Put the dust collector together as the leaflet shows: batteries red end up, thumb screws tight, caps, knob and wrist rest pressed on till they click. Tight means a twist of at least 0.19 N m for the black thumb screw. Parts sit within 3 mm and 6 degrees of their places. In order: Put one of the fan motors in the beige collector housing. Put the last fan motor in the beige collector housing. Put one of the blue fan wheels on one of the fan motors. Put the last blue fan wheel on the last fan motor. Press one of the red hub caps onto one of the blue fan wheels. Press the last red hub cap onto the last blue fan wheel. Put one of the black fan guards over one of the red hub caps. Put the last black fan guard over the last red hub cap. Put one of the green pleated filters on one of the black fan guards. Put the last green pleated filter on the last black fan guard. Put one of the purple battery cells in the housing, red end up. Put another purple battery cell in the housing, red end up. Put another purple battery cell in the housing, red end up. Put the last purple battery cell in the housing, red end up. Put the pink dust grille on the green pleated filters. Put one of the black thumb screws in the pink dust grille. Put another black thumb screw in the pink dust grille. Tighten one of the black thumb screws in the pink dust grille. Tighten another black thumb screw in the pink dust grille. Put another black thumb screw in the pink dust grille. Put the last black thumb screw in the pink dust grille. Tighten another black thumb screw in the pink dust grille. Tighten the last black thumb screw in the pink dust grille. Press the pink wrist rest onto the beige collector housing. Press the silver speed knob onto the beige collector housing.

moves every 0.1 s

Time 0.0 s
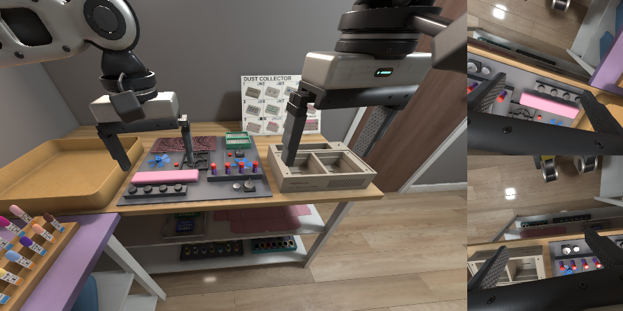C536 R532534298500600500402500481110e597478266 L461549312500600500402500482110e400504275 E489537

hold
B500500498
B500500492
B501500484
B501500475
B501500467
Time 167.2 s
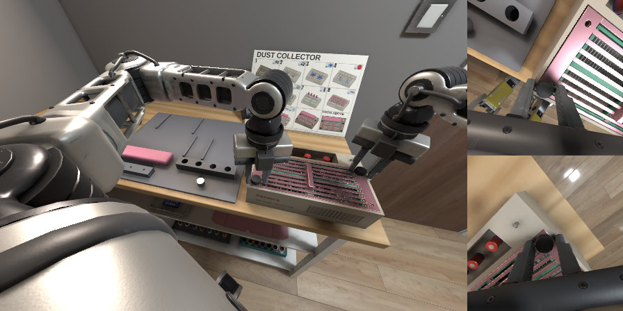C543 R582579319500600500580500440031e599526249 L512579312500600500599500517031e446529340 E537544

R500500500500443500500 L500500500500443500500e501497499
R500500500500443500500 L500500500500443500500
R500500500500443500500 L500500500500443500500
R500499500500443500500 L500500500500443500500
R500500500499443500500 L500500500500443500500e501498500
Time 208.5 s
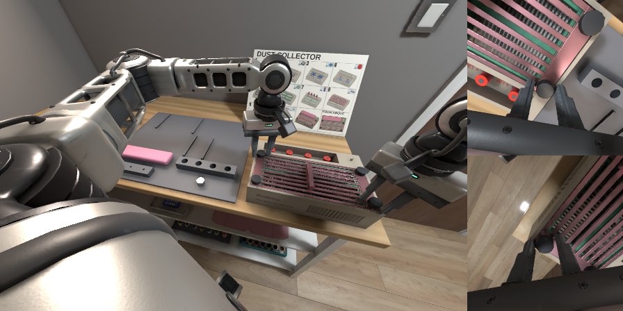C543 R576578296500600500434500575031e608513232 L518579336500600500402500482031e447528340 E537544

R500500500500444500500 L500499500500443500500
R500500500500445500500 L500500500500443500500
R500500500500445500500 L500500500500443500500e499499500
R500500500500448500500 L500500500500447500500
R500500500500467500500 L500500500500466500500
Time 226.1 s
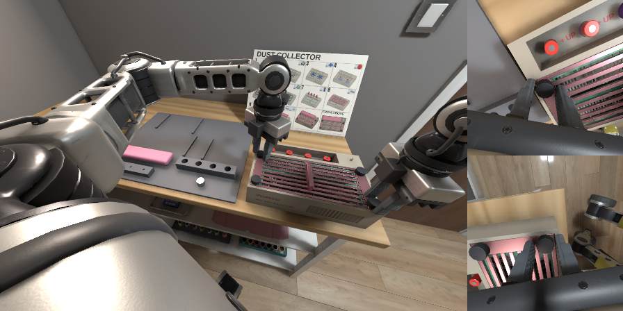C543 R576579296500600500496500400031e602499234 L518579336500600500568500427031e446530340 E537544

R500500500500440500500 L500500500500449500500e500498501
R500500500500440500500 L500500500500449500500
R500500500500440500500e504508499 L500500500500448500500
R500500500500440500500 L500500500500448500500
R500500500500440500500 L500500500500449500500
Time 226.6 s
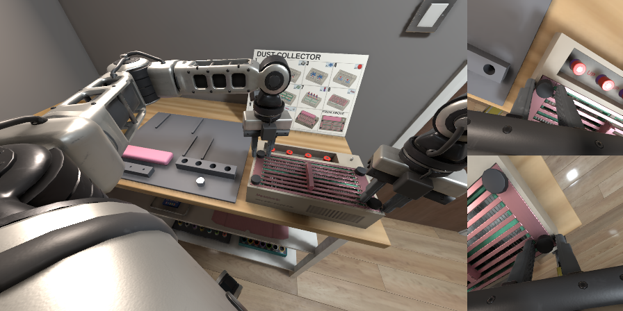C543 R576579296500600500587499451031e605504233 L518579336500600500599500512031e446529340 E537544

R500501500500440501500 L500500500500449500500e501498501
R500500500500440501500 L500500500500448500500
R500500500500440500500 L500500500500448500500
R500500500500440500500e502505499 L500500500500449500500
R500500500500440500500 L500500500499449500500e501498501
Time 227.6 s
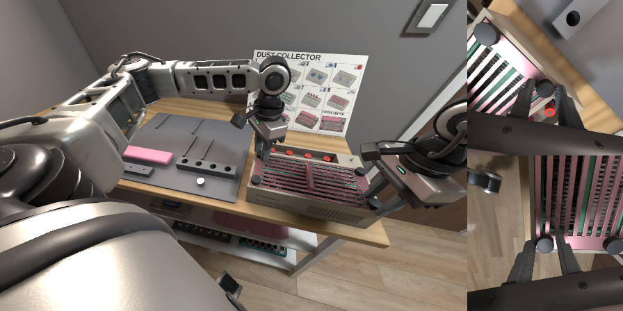C543 R576580296500600500489500599031e608513232 L518580336500600500458500591031e446529340 E537544

R500500500500440500500 L500500500500448500500
R500501500500440500500e500504501 L500500500500449500500
R500500500500440500500 L500500500500449500500e501498501
R499499500500444500500 L500500500500452500500
R499500500500464500500 L500500500500469500500
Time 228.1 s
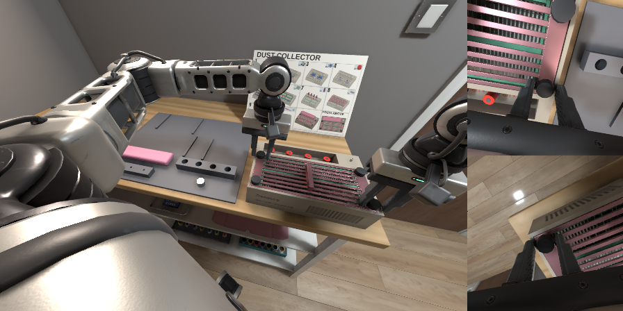C543 R576580296500600500407500537031e609515232 L518580336500600500402500521031e447529340 E537544

R500501500500486500500 L500500500500488500500
hold
hold
R500500500500525500486 L500500500500521500486
R500500500500549500500 L500500500500541500500
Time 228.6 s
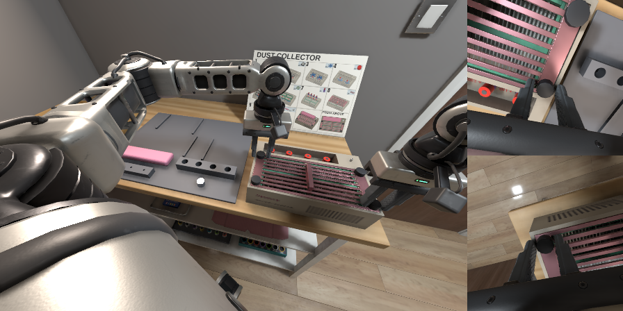C543 R576580296500600500407500538024e609516232 L518580336500600500402500521024e447529340 E537544

R500500500500559500500e499498500 L500500500500549500500e499498500
R500500500500560500500e497492501 L500501500500550500500
R500500500500560500492 L500501500500550500492
R500500500500560500500 L500500500500550500500
R500500500500560500500 L500500500500550500500
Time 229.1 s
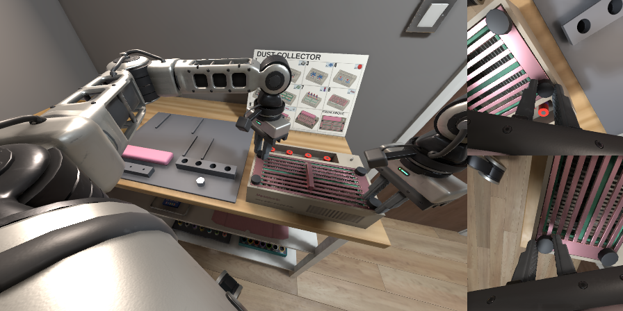C543 R576579296500600500490500600023e608512232 L518579336500600500456500590023e446529340 E537544

R500500500500560500500e497492501 L500501500500550500500
R501500500500560500500 L500500500500550500500
R500500500500560500500 L500500500500550500500e500498500
R500500500500560500500 L500501500500550500500
R500500500500560500500 L500501500500550500500
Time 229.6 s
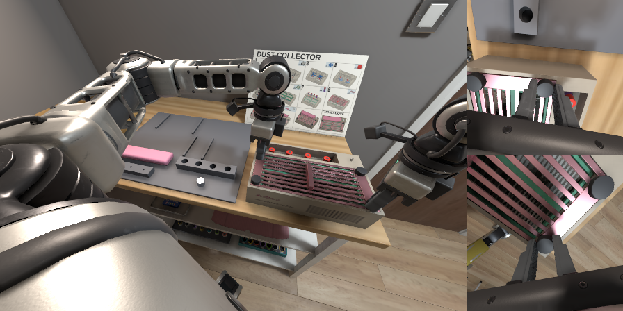C543 R576579296500600500584500554023e607509233 L518579336500600500545500589023e446529340 E537544

R500500500500560500500 L500501500500550501500
R500500500500560500500e496490501 L500500500500550501500
R500500500500560500500 L500501500500550500500
R500500500500561500500 L500501500500550500500e500498501
R500500499499562500500 L500501500500551500500
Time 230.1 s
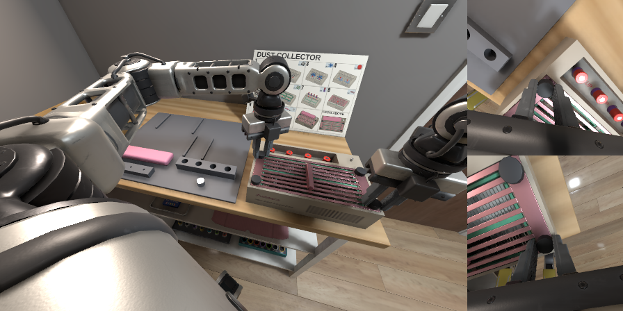C543 R576579296500600500587500451024e605505233 L518579336500600500598500521024e446530340 E537544

R500500500500562500500e494489502 L500501500500552500500
R501500500500561500500 L500500500500551500500
R500500500500561500500 L500500500500551500500
R500500500499562500500 L500501500500551500500
R500500500500562500500e491486503 L500501500500552500500e500498500
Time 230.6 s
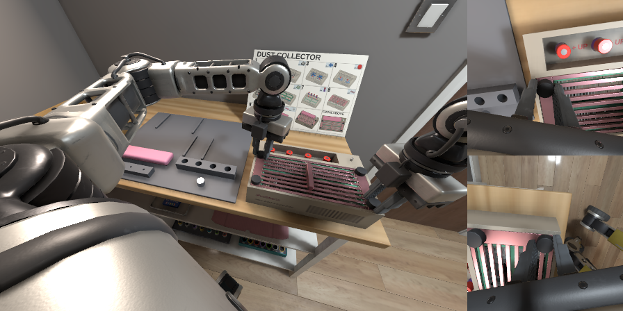C543 R576579296500600500496500400024e602499234 L518579336500600500576500435024e446530340 E537544

R500500500500561500500 L500501500500552500500
R501500500500557500500 L500501500500548500500
R501501500499537500500 L500501500500531500500
R500501500499515500500 L500500500500513500500
R500501500500504500500
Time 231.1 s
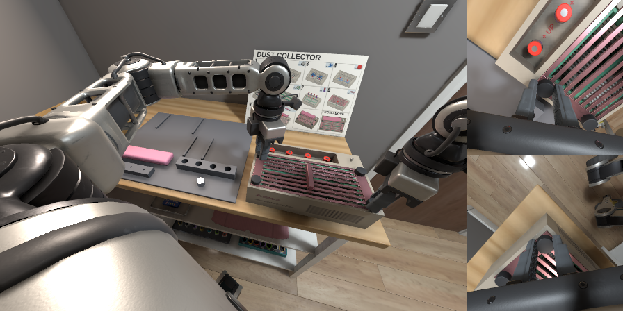C543 R576579296500600500429500430023e599494235 L518580336500600500523500403023e447530340 E537544

hold
hold
R500501500500501500510 L500500500500501500510
R500501500500501500508 L500500500500501500508
hold
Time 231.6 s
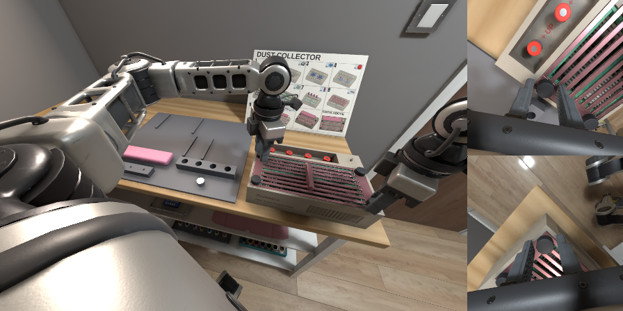C543 R576580296500600500427500431031e599494234 L518580336500600500522500402031e446530340 E537544

hold
hold
hold
R500486500 L499489500
R502473499500497500500 L495478501500498500503
R509469492500486500500 L485476502500489500500
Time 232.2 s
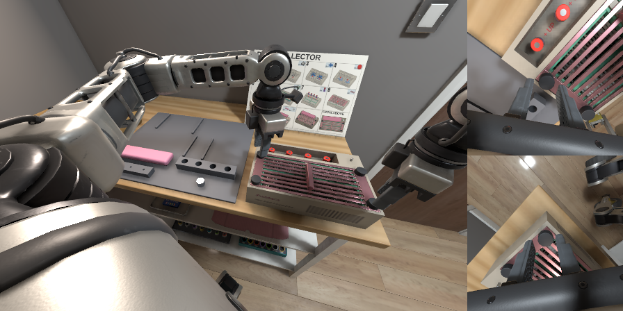C543 R577572296500600500430500428031e599492233 L517574336500600500525500403034e446528340 E537544

R517474484500473500500 L473482504500478500504
R525479476500460500500 L458491507500466500500
R530482471500451500500 L447499509500459500504
R532484469500447500500 L442504510500456500500
R533485469499446500500 L442504510499455500505
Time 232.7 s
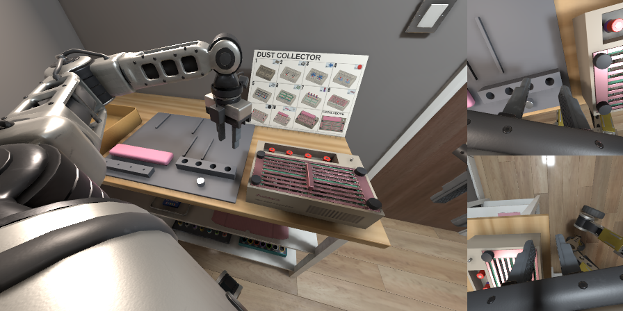C543 R591562282500600501504501400031e608494214 L492571340501600500580500440047e424528333 E537544

R533485469499446500500e511510462 L442503509499455501500
R533484469500446500500e508510463 L441503509500455501504
R533483469500446500500e507512464 L441504509500455501500
R534484469500446500500e506513467 L442504510500455500504
R534484469500446499500 L442504510500455500500
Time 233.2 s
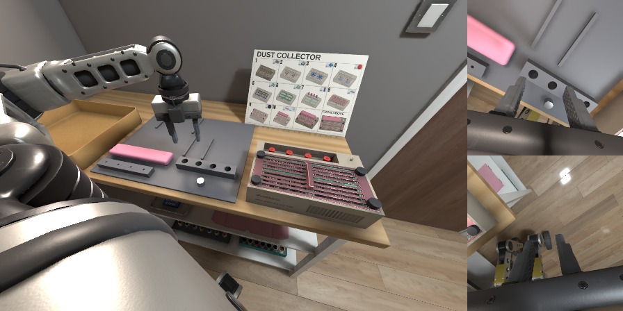C543 R609553265499600500585501448031e613501195 L461573345501600500598499519055e399528314 E537544

R533484469500446499500 L442503510500455501505e471502461
R533484469499446500500 L441503510500455501500e476504463
R533484469499446500500 L442503510500456500504e480504465
R533483469500446500500 L443504509500457500500e485502469
R533484469500446500500 L446504508500459501500e489502473
